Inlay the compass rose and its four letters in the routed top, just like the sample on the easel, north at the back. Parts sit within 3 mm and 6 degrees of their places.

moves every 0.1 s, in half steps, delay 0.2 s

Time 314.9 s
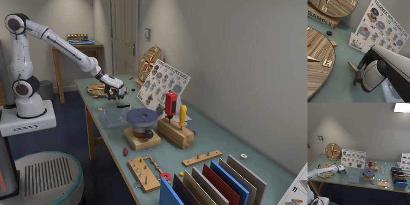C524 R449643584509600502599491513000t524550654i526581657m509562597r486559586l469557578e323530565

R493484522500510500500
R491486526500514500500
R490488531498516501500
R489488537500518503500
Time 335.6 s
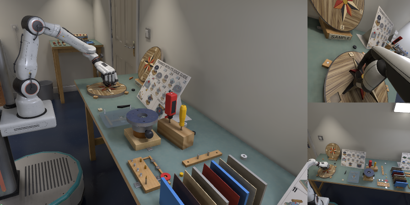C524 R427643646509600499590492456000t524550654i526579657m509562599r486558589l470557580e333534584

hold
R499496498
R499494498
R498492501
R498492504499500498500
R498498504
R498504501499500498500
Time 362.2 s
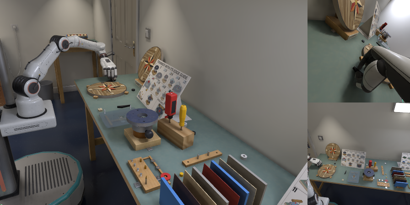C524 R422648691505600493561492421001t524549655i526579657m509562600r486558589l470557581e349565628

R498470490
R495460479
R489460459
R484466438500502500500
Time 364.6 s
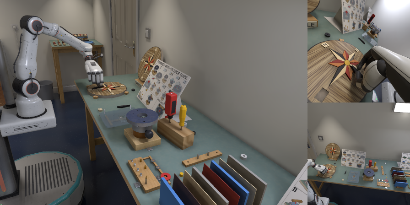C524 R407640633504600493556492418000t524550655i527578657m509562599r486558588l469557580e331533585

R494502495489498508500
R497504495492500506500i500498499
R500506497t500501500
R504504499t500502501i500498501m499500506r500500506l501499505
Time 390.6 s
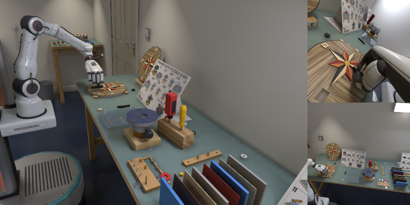C524 R408640633505600493556491417000t525549655i526579657m509561600r486558588l470556580e331534585

R499508498
R502506499
R507502500
R510500500
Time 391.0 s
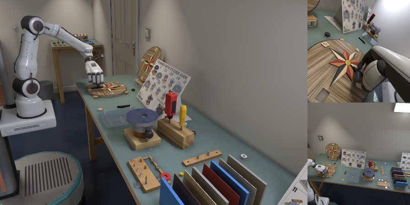C524 R408642633505600492556491417000t525549655i526579657m509561600r486558588l470556580e332534586

R510498500
R508498501
R508498501
R507500500502500499500
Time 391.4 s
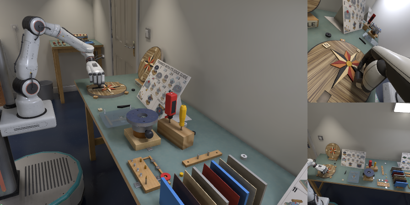C524 R410642634505600492556491417000t525549655i526579657m509561600r486558588l470556580e333534587

R504500499
R502500499
R502504499
hold
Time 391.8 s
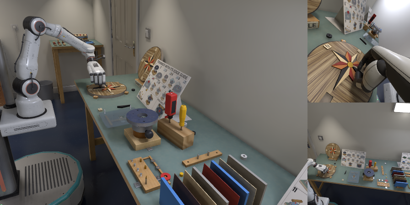C524 R411643634505600493556491417000t525549655i526579657m509561600r486558588l470556580e334535587

R499502498
hold
hold
hold
Rt499501500i500499500
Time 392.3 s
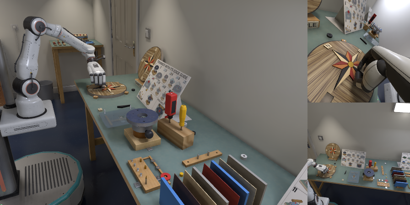C524 R412644634505600493556491417000t525549655i526579657m509561600r486558588l470556580e334535588

Rt500501500i500499500
Rt500499500i500501500
Rt501498500i500502500
R500498497500498500500t500497500i499503500
Rt500493500i499509500m500500502r500499502l500500502
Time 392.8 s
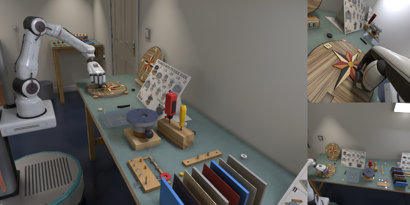C524 R412644634505600493556491417001t524548655i526579657m509561600r486558588l470556580e334535588

R499494498t500495499i499509499m500500503r500500503
R500488497t500498499m500500503r500500503l500500503
R506480488500502500500t500501500m500500503r500500503
R516480477500506500500m500500503l500500502
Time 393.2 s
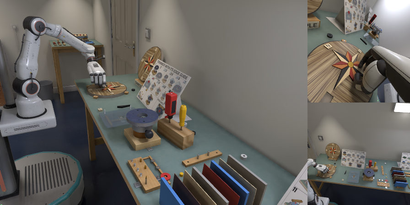C524 R412643634505600493557491418012t525542655i525589657m509561602r486558591l470556582e334535588

R529486458500508500500r500499502
R544496440500510500500l501499501
R557500424500514500500
R564498414500516500500
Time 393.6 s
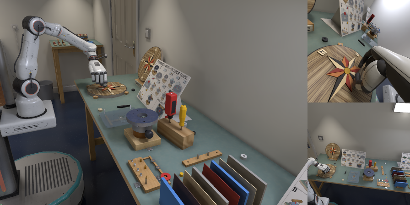C524 R416640628505600493553491416011t525543655i525590656m509561605r486557593l469556584e334534585

R569498403500518500500
R573498398499520498500
R574500397499520498500
R574500400499518498500
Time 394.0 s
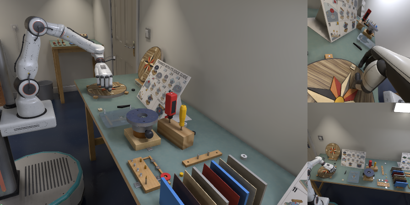C524 R431640609503600493542493410011t525543655i525590656m509561605r486557594l470555585e338534582

R572498401498518497500
R568498406496518498500
R562500418496516498500
R554502428499514498500
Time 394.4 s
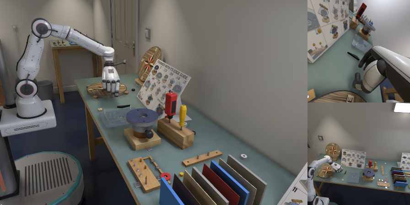C524 R447640588502600493529493405011t525544655i525590656m509561605r486557594l470555585e346536579

R541506444499510498500
R529512458498506497500
R517514476498504497500
R508512487
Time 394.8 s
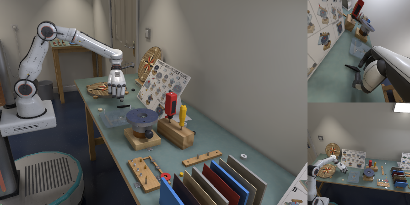C524 R457641574500600493520493402011t525544655i525590656m509561605r486557594l470555585e355539578

R502506496
hold
hold
hold
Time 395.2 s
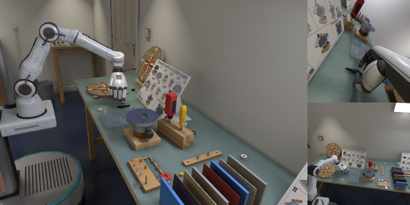C524 R459643571501600492519492402011t525544655i525590656m509561605r486557594l470555585e358541577

hold
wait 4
R491506487
R486514476
R489518481
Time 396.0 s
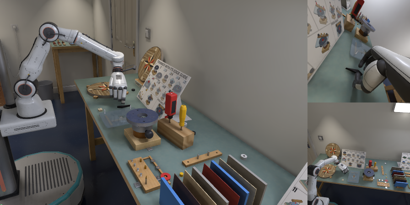C524 R459643571502600492519492402011t525544655i525590656m509561605r486557594l470555585e358541578

R494516492
R498512497
R499508498
hold
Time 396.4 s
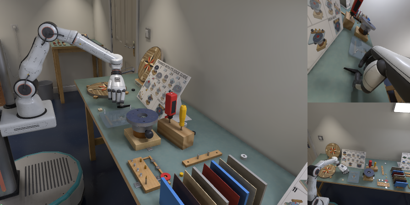C524 R458647568502600492519492402011t525544655i525590656m509561605r486557594l470555585e357540577

hold
hold
Rt500505500i501495500
hold
Ri500495500
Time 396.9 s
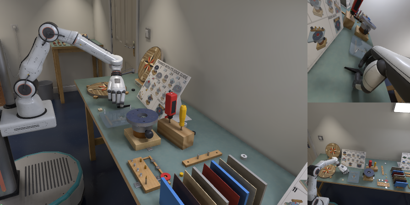C524 R458648568501600492519492402011t525544655i525590656m509561605r486557594l470555585e358540577

Rt500502500i500495500
Rt499502500i500495500
Rt500503500i501495500
Rt500504500i501495500
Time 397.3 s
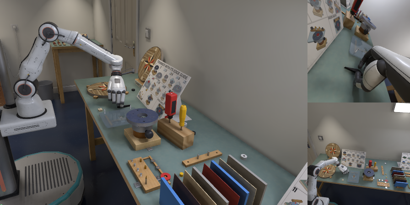C524 R458648568502600492519492402003t525549655i525584657m509561605r486557594l470555585e358540577

Rt500500499i500498500
Rt500501498i500498498m500501499r500501499l500501499
Rm500500496r500501496l500501497
Rt501503499i501497499m500500495r500500496l500500496
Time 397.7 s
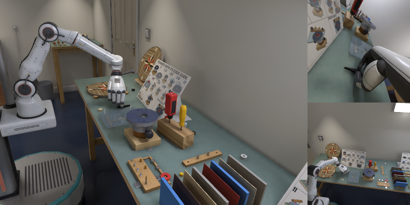C524 R458648568502600492519492402000t524550655i526580657m509561605r486557594l470555585e358540577

Rm500500495r500500496l500500496
Ri500497499m500500496r500501496l500501497
Rt500503499
hold
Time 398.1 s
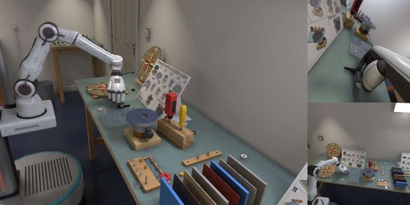C524 R458648568502600492519492402000t525550655i526580657m509562599r486557589l470556580e358540577

R499496498
R499490498
R497478502500504500500
R493466507500508500500
R488462521500514500500
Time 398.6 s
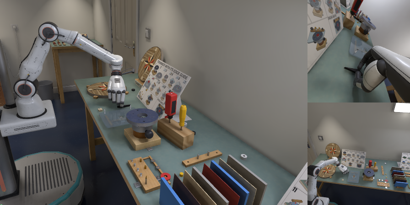C524 R458647568501600492519492402000t524550655i526580657m509562598r486558587l469557579e357540577

R478464535500524500500
R471472549500536500500
R465480561498546501500
R460490572500552503500
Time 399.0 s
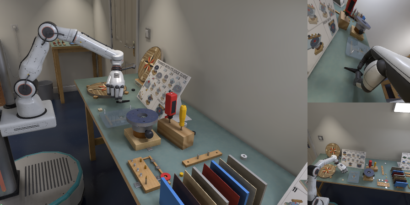C524 R455640572501600492508492401000t524550655i526580657m509562598r486558587l469557579e357540578

R456498577501554502500
R455500578501556502500
R453500577501556502500
R455502575502556503500
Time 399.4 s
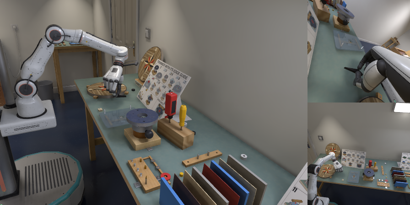C524 R447637587498600492471491405000t524550655i526580657m509562598r486558587l469557579e363545585

R455502578502556503500
R455502575502556503500
R456502573502554503500
R458502566501550502500
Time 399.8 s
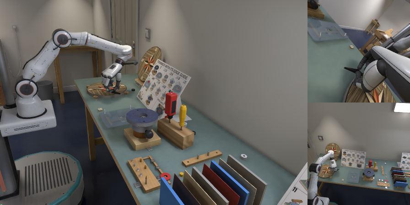C524 R437637604495600493435491424000t524550655i526580657m509562598r486558587l469557579e369551591

R466502556503542500500
R472504547504536502500
R478508535504528502500
R484510523503518500500
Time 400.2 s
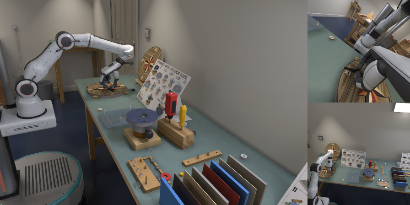C524 R428638618493600495412491453000t524550655i526580657m509562598r486558587l469557579e372555593

R489510512503510500500
R493508505
R497504500501502502500
hold
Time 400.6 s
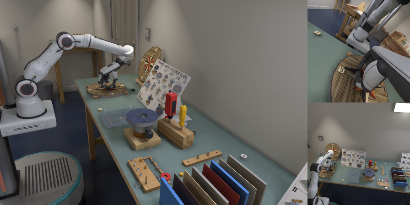C524 R425640624491600497406491466000t524550655i526580657m509562598r486558587l469557579e372555594

hold
R499498498502500499500
hold
hold
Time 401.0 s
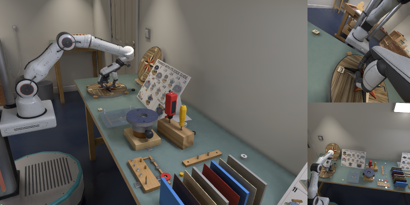C524 R425640624491600498406490467000t524550655i526580657m509562598r486558587l469557579e372555594

R499500498
R502504499498500501500
R502506499
R500508497
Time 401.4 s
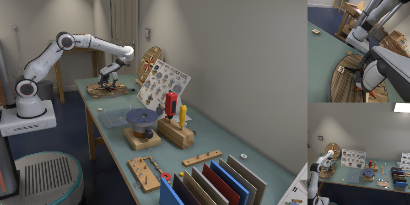C524 R425640624491600498406491467000t524550655i526580657m509562598r486558587l469557579e372555594

R497506500
R496502505
R497498510
R497498510
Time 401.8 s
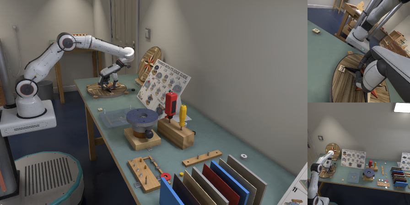C524 R425642625490599497406490467000t524550655i526580657m509562598r486558587l469557579e373556594

R496498508
R496498508
R496498508
R497500507t500502500i501497499m500501499l501500499
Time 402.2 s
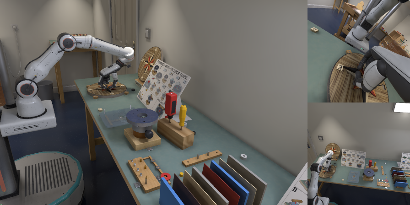C524 R425642627490599497406490467000t524551655i526579657m509562598r486558587l469557579e373557595

R499498506
R498498504
R497500502t500502499
R497504500i500498499r499501499
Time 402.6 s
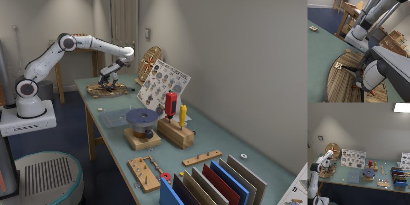C524 R424642629490599497406490467000t524551655i527578656m509562597r486558587l470557578e373557596

R499504498t500503499
R499504498
R499498498
hold
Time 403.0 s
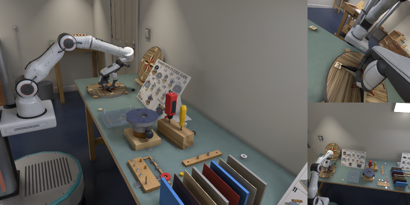C524 R424643629491600497406490467000t524552654i527576655m509562597r486559586l470557578e373557596

hold
hold
hold
hold
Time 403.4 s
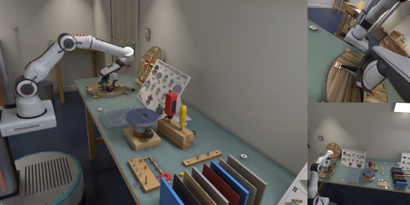C524 R424642629490600497406490467000t524553654i527576655m510562597r486559586l470557578e373557596

R499492498
R499482498
R498470494i500499500
R499466484
R498476472t500504501i500498502m499499509r500498508l500498507
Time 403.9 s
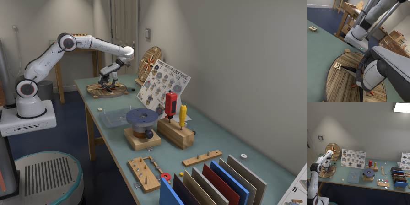C524 R424641629490600497406490467000t524554654i527576655m510562597r486559586l470557578e373557596

Ri500498501
R497500492t500504501
Rt500502499i500497499m500501501r500500501l501501500
Rt500502498i500496498m500501497r500501497l501501497
